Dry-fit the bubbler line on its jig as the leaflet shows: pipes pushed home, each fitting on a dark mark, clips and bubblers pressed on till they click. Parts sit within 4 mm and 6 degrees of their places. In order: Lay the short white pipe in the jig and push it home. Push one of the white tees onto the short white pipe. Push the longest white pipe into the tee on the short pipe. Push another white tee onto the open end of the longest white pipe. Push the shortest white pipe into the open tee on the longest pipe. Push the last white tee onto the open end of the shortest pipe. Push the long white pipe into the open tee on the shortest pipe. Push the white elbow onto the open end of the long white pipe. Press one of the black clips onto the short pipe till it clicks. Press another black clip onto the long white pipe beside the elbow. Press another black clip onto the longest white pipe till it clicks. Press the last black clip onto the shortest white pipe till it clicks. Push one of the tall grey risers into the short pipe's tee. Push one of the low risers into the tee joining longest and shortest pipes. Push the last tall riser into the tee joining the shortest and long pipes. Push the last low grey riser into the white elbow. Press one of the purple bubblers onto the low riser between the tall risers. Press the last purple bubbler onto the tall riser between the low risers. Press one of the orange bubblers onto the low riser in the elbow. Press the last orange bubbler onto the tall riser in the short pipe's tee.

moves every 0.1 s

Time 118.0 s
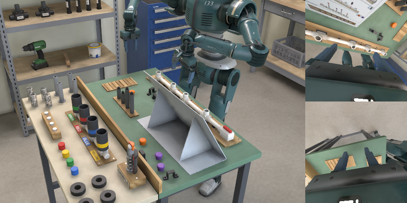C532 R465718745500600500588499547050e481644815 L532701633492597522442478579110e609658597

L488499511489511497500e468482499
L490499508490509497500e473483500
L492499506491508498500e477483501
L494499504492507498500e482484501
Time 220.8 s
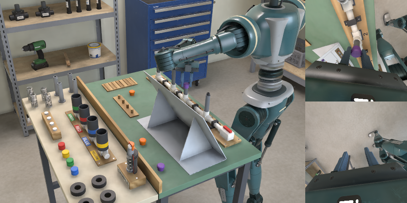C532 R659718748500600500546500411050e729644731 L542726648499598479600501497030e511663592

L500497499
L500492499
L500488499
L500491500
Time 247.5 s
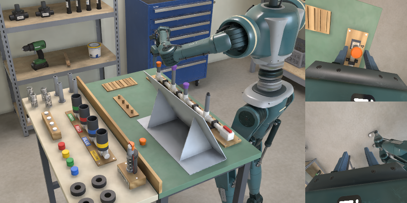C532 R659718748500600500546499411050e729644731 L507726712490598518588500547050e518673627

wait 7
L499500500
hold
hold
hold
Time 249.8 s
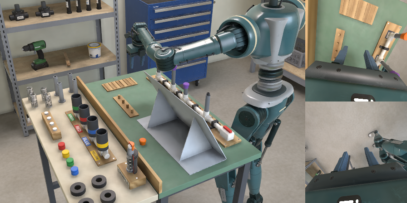C532 R659718748500600500546499411050e729644731 L475707665490598515584500554050e511660588

L465497438498497499500
L468498438498497499500
L473500437499496499500
L479503439499495499500
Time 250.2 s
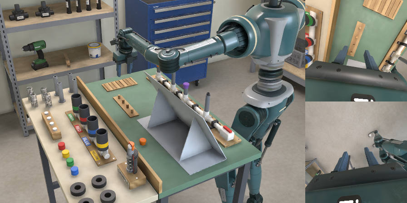C532 R659718748500600500546499411050e729644731 L462706639491599513582500558050e514655574

L486506441498494499500
L491508443497494499500
L498511445498494499500
L504514446498493499500
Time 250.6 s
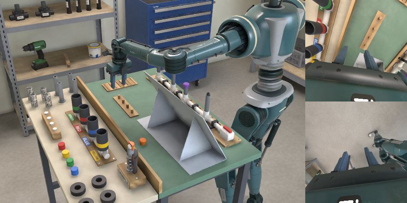C532 R659718748500600500546499411050e729644731 L457709614492599509576500565050e520650562

L512517449498493498500
L519520451497492498500
L527525450497491497500
L534529449497491497500
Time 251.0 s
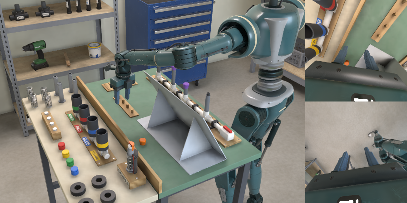C532 R659718748500600500546499411050e729644731 L465718593494600505568501573050e528639551

L538532449498490497500e520473483
L539533450498490497500
L536534455498491497500
L531534460498492497500
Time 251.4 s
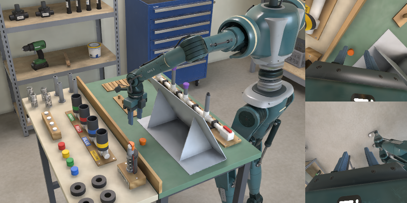C532 R659718748500600500546499411050e729644731 L479730574497600502559500581050e534630546

L521528473499494497500
L511520485499497498500
L504511495
L502504499
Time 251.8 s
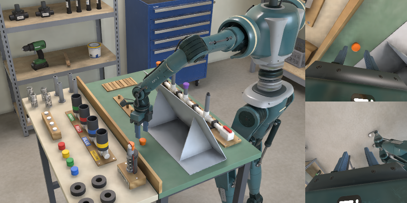C532 R659718748500600500546499411050e729644731 L487741564500600500553500585050e534630546

L500501500
hold
L500500500
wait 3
L501505500
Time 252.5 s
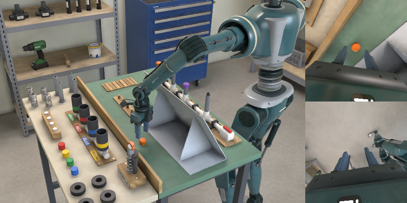C532 R659718748500600500546499411050e729644731 L487741564500600500553500585050e534630546

L502512499
L502519499
L501523499
L501520500
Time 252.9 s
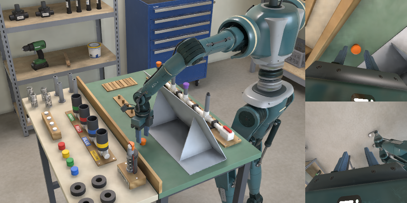C532 R659718748500600500546499411050e729644731 L487746564500600500553500585050e532634547

L500513500500500501500
L500506500
hold
hold
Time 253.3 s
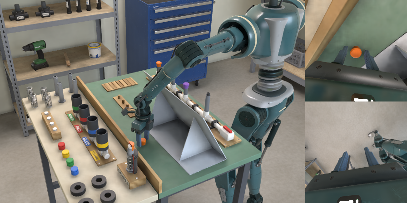C532 R659718748500600500546499411050e729644731 L488751564500600500553500585050e530637548

L500500500500500500460
L500500500500500500460
L500500500500500500460
L500500500500500500462
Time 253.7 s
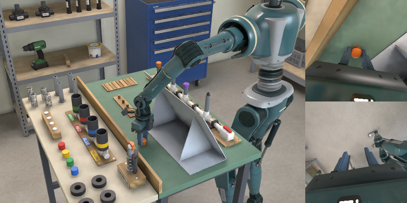C532 R659718748500600500546499411050e729644731 L488751564500600500553500585031e530637548

hold
hold
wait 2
L499490500
L498479502500502500500
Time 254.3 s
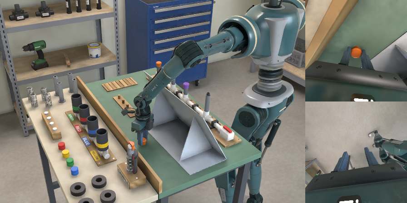C532 R659718748500600500546499411050e729644731 L487750564500600500553500585030e531636548

L492467510500507500500
L484461521500513500500
L476457532500520500500
L471457538500525499500
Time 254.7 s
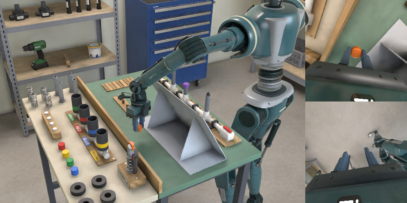C532 R659718748500600500546499411050e729644731 L481735572499600500567501574030e533631546

L468458543500528499500
L467460543500529500500
L470462544500528500500
L475465544500526500500
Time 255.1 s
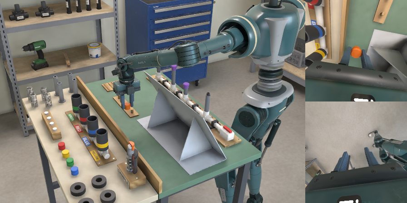C532 R659718748500600500546499411050e729644731 L468717590500600500591500541030e528639551

L484469544500524500500
L492472543500521500500
L502476542500518500500
L511480542500515500500
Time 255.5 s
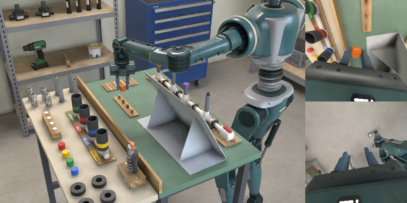C532 R659718748500600500546499411050e729644731 L464705608500600500599500511030e521647559

L520484541500513500500e493503511
L528486539501510500500
L535490537501507500500
L540494536500505500500
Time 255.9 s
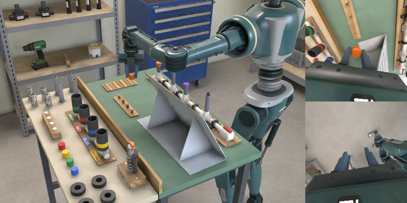C532 R659718748500600500546499411050e729643731 L475699624499600501600501495030e519648563

L547497536
L553498536500501499500
L557499537
L557499537
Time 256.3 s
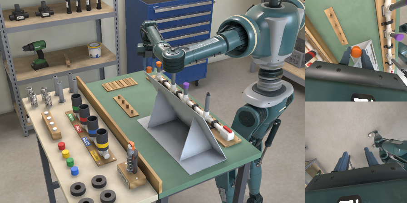C532 R659718748500600500546499411050e729643731 L497698639499600500600501492030e517652567

L555499535
L549499531501501499500
L536499522e493508523
L522500514
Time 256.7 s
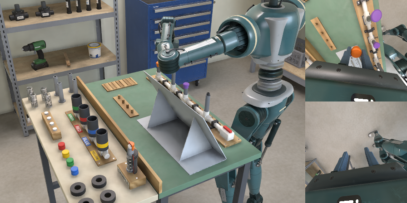C532 R659718748500600500546499411050e729644731 L517697652500600501600500491030e513657578

L511500507
hold
hold
hold
B498500504
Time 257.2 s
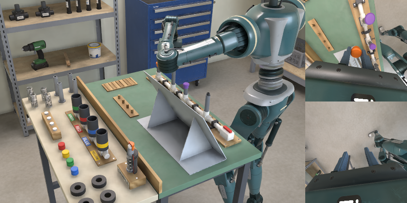C532 R659718748500600500546499411050e729644731 L520697654500600501600500491030e513658580

B495501514
B490501528
B484502542
B479502555
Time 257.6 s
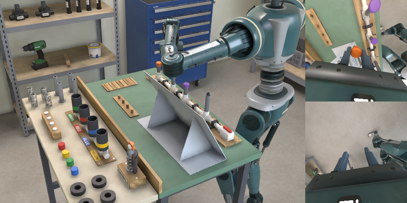C532 R652718746501600499552499415050e724644734 L521698642500600501600500499030e519658568

B476503565
B474502572
B472502575
B472502576
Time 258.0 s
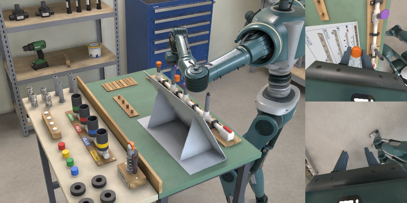C532 R636718739501600500568499427050e708644742 L528698611500600501598500519030e542658538

B473503573
L500500500499500500500 B476502566
B479502557
B484502545
